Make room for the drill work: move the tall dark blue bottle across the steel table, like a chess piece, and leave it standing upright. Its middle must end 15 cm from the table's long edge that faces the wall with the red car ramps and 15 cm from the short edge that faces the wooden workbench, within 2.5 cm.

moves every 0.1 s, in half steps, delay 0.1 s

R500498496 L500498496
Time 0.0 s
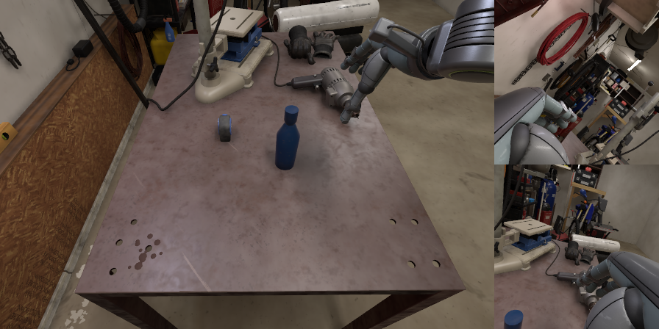C549 R546572363470591528522478595114t518487647i525624648m505625649r485625645l467623622e636561326 L405558288569508572570518431114t518513647i525376648m505376649r485375645l467377622e424607171

R500492496 L500492496
R500478496e496488502 L500478496e500480504
R500458498e496468502 L500460496e500462504
R500442498e496452502 L500444496e500446504
R502436496e496446502 L500438496e500440504
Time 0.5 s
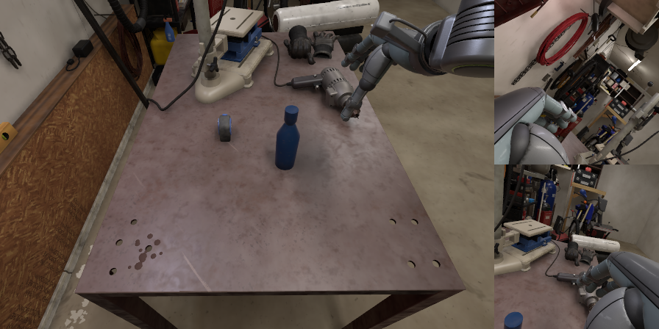C549 R546569363470591528522478595114t518487647i525624648m505625649r485625645l467623622e636559326 L405555288569509572570518431114t518513647i525376648m505376649r485375645l467377622e424605171

R502442496e494452497 L500442496e502442504
R500456496e494468497 L500456498e502454504
hold
hold
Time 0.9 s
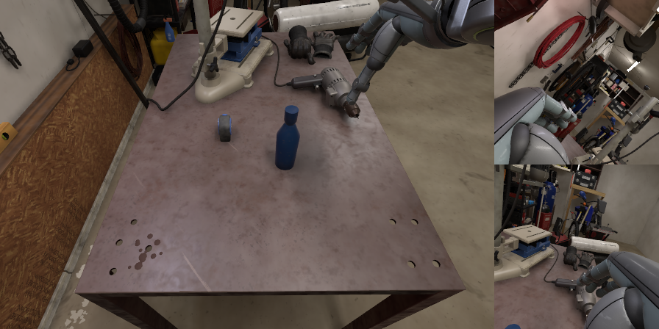C549 R546560363470591528522478595114t518487647i525624648m505625649r485625645l467623622e636550326 L405546288569509572570518431114t518513647i525376648m505376649r485375645l467377622e424596171

hold
hold
hold
R500504498503502506500t500501500i500499500m500499500r500499500l500499501
R498514498505504513500t500505501i500495501m500495500r500495500l500497502
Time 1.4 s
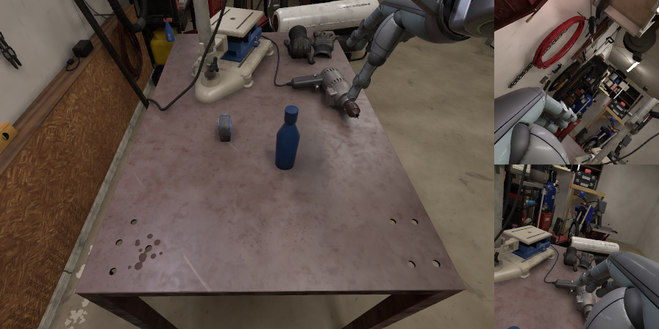C549 R546559363470591528522478595114t518487647i525624648m505625649r485625645l467623622e636549326 L405545288569509572570518431114t518513647i525376648m505376649r485375645l467377622e424595171

R496532500506508523500i500495501
R494546499507510531500t500506501i500494500m500495500r500495500
R494562499508514539500t500504500i500496500m500495500r500495500l500496502 L500498496
R494576497508516543500t500508501i500497500m500498500
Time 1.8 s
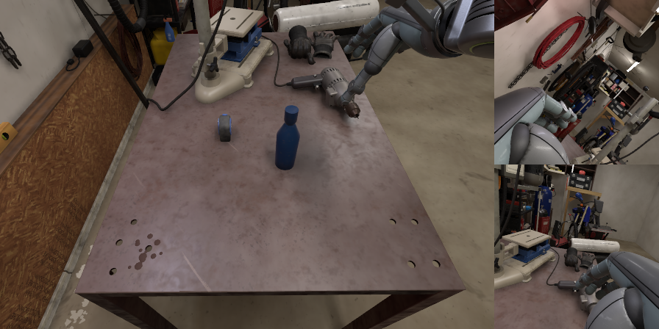C549 R545563363462587531527478594108t518493648i525618649m505620649r485620645l467619624e638555321 L405545288569509572570518431114t518513647i525376648m505376649r485375645l467377622e424595171

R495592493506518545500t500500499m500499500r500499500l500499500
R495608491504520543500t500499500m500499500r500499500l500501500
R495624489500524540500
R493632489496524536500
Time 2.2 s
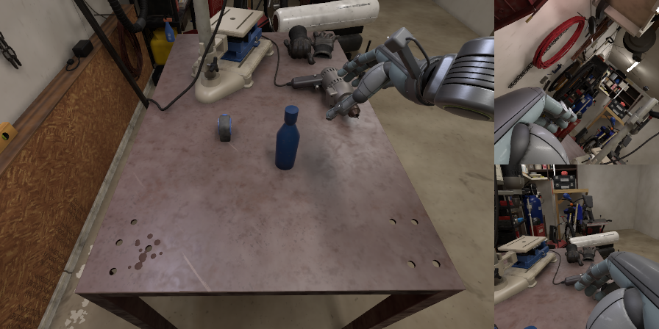C549 R543577364446576537540484590102t518496648i525615649m505617649r485617645l467614627e639574306 L405545288569509572570518431114t518513647i525376648m505376649r485375645l467377622e424595171

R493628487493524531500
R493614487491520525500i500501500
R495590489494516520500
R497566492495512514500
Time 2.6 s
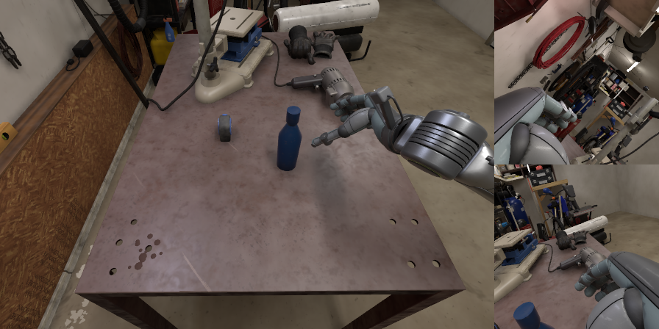C549 R542596363439566543553495585103t518495648i525615649m505616649r485616645l467617626e633595284 L405545288569509572570518431114t518513647i525376648m505376649r485375645l467377622e424595171

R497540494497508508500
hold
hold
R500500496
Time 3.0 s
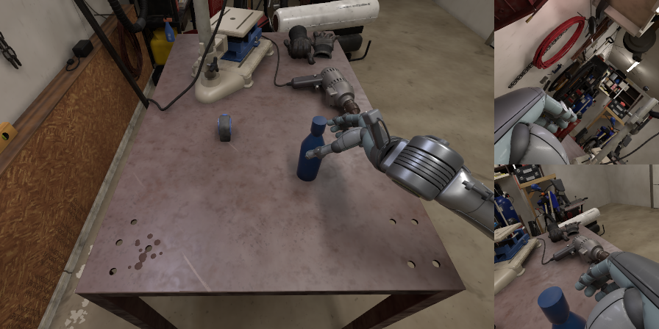C549 R541605362437564544557500582103t518495648i525616649m505616649r485616645l467617626e629601276 L405545288569509572570518431114t518513647i525376648m505376649r485375645l467377622e424595171

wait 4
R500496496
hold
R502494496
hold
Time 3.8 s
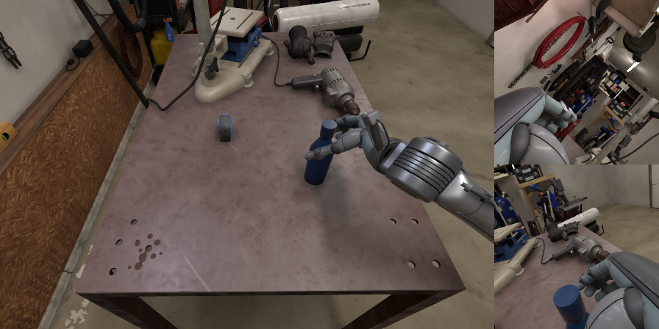C549 R541605362437564545558500582103t518495648i525616649m505616649r485616645l467617626e629602275 L405545288569509572570518431114t518513647i525376648m505376649r485375645l467377622e424595171

hold
hold
R507512489500506498500t500501500i500499500m500498500r500498500l500502499
R514528483498512498500t500504500i500496500m500495500r500495500l500499501
R514546481496516496500t500508500i500492500m500492500r500492500l500496502
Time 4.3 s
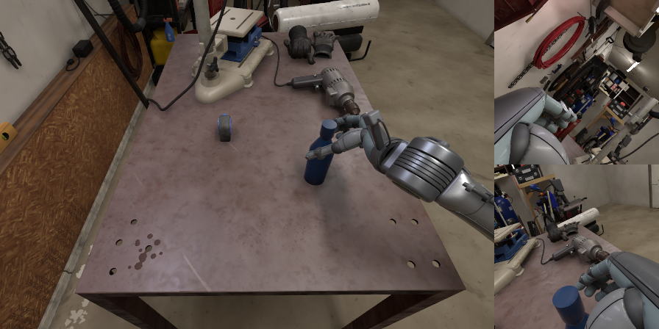C549 R541605362437564545558500581103t518495648i525616649m505616649r485616645l467617626e629602275 L405545288569509572570518431114t518513647i525376648m505376649r485375645l467377622e424595171

R509552489496516496500t500510500i500490500m500490500r500494500l500492503
R500548496498512498500t500510500i500490500m500489500r500495500l500492503
R494538503t500503500i500496500m500495500r500495500l500491502
R492522503t500503500i500496500m500496500r500495500
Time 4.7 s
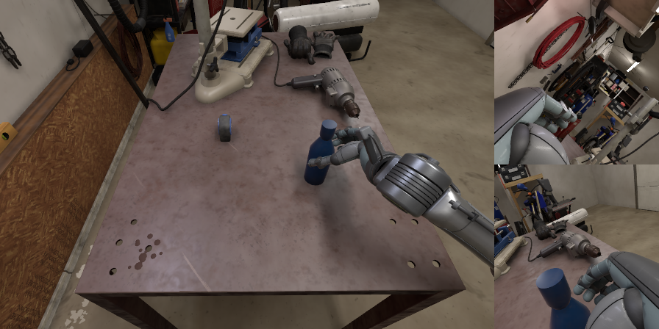C549 R543613360442566549564500577081t518506648i525605649m505605649r485608645l467610628e624607267 L405545288569509572570518431114t518513647i525376648m505376649r485375645l467377622e424595171

Rt500503500r500495500
hold
Rt500501500m500499500r500497500l500498500
Rt500511500i500494500m500496500r500494500l500495500
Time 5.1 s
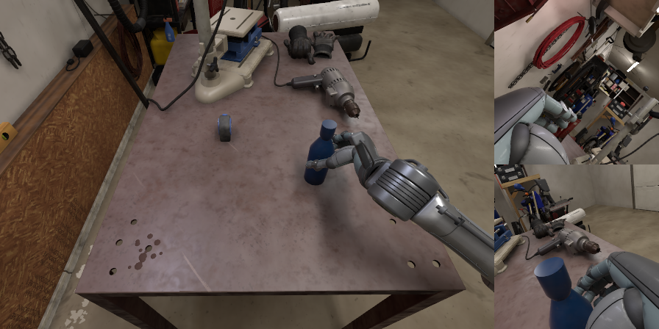C549 R542616361443566549565500576073t518510648i525601649m505601649r485602645l467603630e621608265 L404545288569509572570518431114t518513647i525376648m505376649r485375645l467377622e424595171

Rt500501500i500498500m500497500r500497500l500496500
Rt500503500i500496500m500495500r500495500l500495500
Rt500503500i500495500m500495500r500495500l500494500
Rt500503500i500495500m500495500l500494500
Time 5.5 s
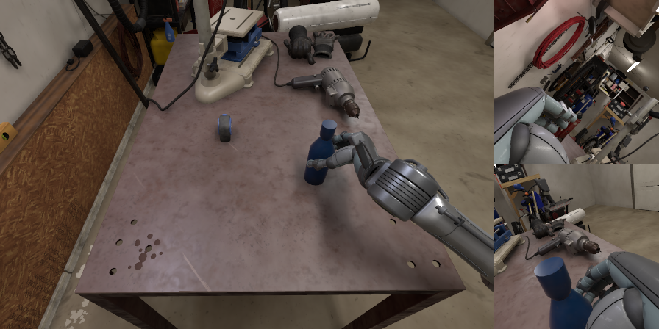C549 R542616361443566549565500576065t518514648i525597649m505596649r485596645l467597630e621608265 L404545288569509572570518431114t518513647i525376648m505376649r485375645l467377622e424595171

Rt500504500i500495500m500495500r500495500l500494500
Rt500504500i500499500m500495500r500495500l500494500
Rm499500500r500495500l500494500
Rt500505500m500501500r500495500l500494500
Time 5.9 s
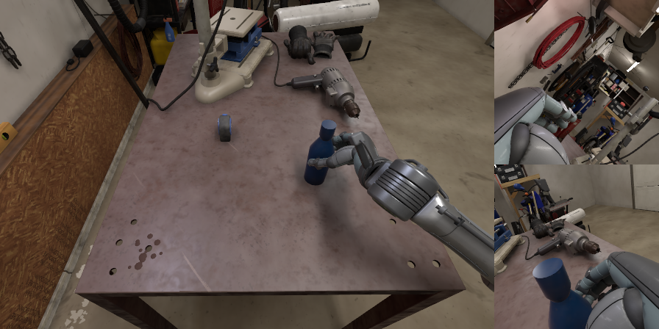C549 R542616361443566549565500576056t518519648i525593650m505591649r485590645l467589630e621608265 L405545288569509572570518431114t518513647i525376648m505376649r485375645l467377622e424595171

Rt500509498i500494499m500497499r500497500l501500500
Rt501520496i500488498m500493498
Rt502530493i500482497m500490498
Rt502529493l500501500
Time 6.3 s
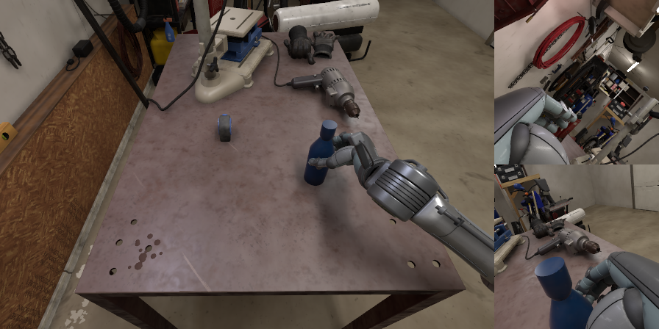C549 R542616361443566549565500576052t518522648i525592649m504592649r485586645l468588630e621609265 L404545288569509572570518431114t518513647i525376648m505376649r485375645l467377622e424595171

R502496498t502530493i499481497m501489498r500498500l500499500
R502488498
R502480498
R500466498
R500456498r500496499
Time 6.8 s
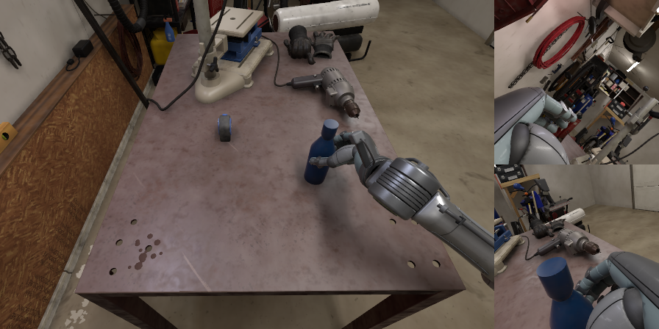C549 R542615361443566549566500576051t517522648i525591649m505591649r485585645l468587630e621608266 L405545288569509572570518431114t518513647i525376648m505376649r485375645l467377622e424595171

R500452498
R500456498
R500468496
hold
